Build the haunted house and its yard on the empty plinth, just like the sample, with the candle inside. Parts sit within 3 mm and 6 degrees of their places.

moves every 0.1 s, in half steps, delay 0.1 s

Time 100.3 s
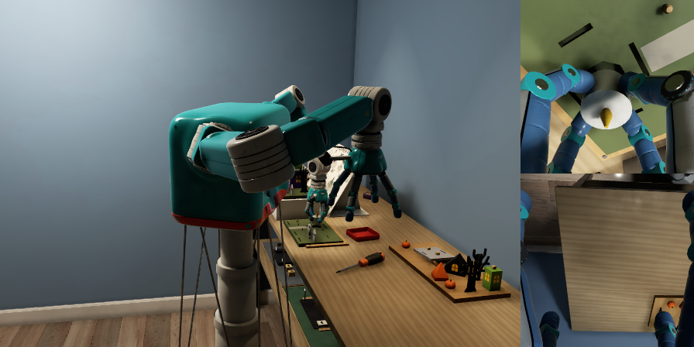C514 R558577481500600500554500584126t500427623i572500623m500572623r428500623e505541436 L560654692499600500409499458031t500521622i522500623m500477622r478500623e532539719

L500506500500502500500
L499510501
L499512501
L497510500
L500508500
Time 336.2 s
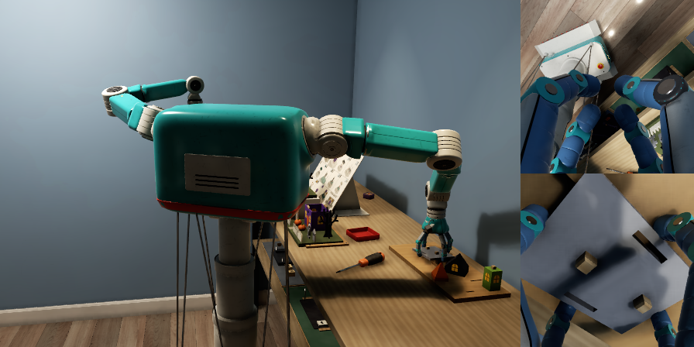C514 R652660620502600494481506598111t500440623i551500623m500564623r454500623e632562570 L441577698500600500492500600020t500517623i517500623m500483623r483500623e373537676

R500468500m500477502
R500472500
hold
hold
hold
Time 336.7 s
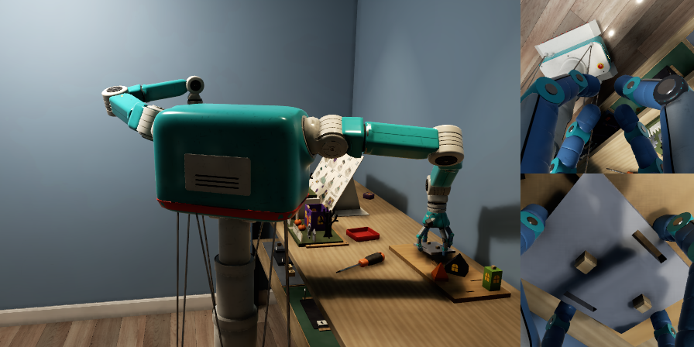C514 R652655620502600494481507598111t500440623i550500623m500564623r454500623e632559569 L441577698500600500492500600020t500517623i517500623m500483623r483500623e373537676

R485490509500488500500
R473484519500474500500
R460476529502462501500
R450472538502452501500
R444470542502446501500
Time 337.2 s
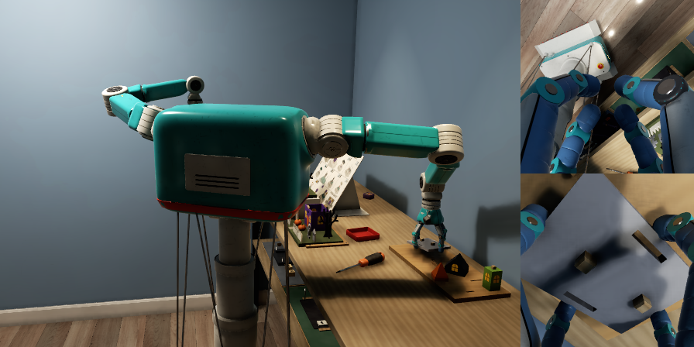C514 R647653624503600494464506593111t500440623i550500623m500564623r454500623e632558569 L441577698500600500492500600020t500517623i517500623m500483623r483500623e373537676

R443470544502446501500
R443470544502444501500
R443468544501444503500
R441468543501446503500
R440470545502446501500
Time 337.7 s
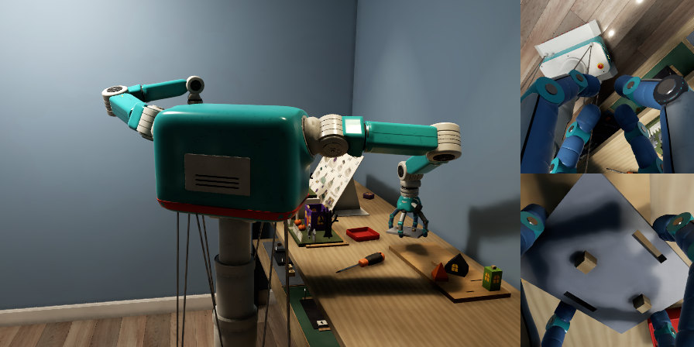C514 R632645636504600497423504563111t500440623i550500623m500564623r454500623e632557574 L441577698500600500492500600020t500517623i517500623m500483623r483500623e373537676

R443470544502444501500
R443468544501444503500
R443468544501446503500
R443470544501446503500e493502543
R443470544499444502500e492500546
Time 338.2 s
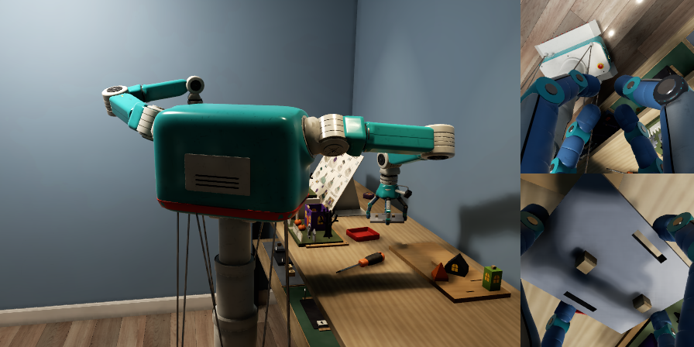C514 R616638649502600500401502516111t500440623i550500623m500564623r454500623e631559583 L441577698500600500492500600020t500517623i517500623m500483623r483500623e373537676

R443468544499444502500e489504547
R441468543499444502500e488502551
R443470544499446502500
R443478544499446502500
R442482545501446503500
